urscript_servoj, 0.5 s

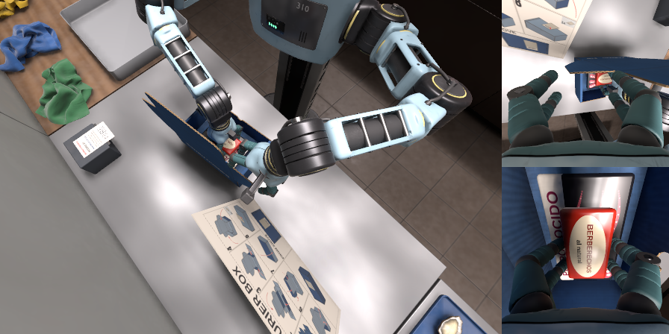R joints 103 13 -109 86 -76 76 75, 474 -2 878, 0 0 -100, -100 10 0, 56, tips 19 -33 131, 19 39 131, -19 39 131, -19 -34 131. L joints 109 40 -89 75 -65 89 -55, 558 162 1075, 8 -37 -93, -8 -93 36, 75, tips 18 45 131, 19 -46 131, -19 -46 131, -19 46 131. Torso joints 628. Base. Camera 680 253 1577, -24 -19 -95, -55 83 -2
servoj([1.7968, 0.2204, -1.8967, 1.4930, -1.3241, 1.3186, 1.3050]) # right
rq_move(127) # right
set_thumb([0.019, -0.033, 0.131]) # right
set_index([0.019, 0.039, 0.131]) # right
set_middle([-0.019, 0.039, 0.131]) # right
set_ring([-0.019, -0.034, 0.131]) # right
servoj([1.8988, 0.7027, -1.5483, 1.3078, -1.1400, 1.5595, -0.9631]) # left
rq_move(84) # left
set_thumb([0.018, 0.045, 0.131]) # left
set_index([0.019, -0.046, 0.131]) # left
set_middle([-0.019, -0.046, 0.131]) # left
set_ring([-0.019, 0.046, 0.131]) # left
set_torso([0.628])
set_base([0.000, 0.000, 0.0000])

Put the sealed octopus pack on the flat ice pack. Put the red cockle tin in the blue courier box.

servoj([1.7903, 0.2183, -1.9009, 1.4910, -1.3295, 1.3118, 1.3060]) # right
rq_move(160) # right
set_thumb([0.019, -0.020, 0.128]) # right
set_index([0.019, 0.017, 0.128]) # right
set_middle([-0.019, 0.017, 0.128]) # right
set_ring([-0.019, -0.013, 0.126]) # right
servoj([1.8984, 0.7017, -1.5485, 1.3054, -1.1399, 1.5598, -0.9643]) # left
rq_move(178) # left
set_thumb([0.018, 0.022, 0.131]) # left
set_index([0.019, -0.025, 0.131]) # left
set_middle([-0.019, -0.024, 0.131]) # left
set_ring([-0.019, 0.024, 0.131]) # left
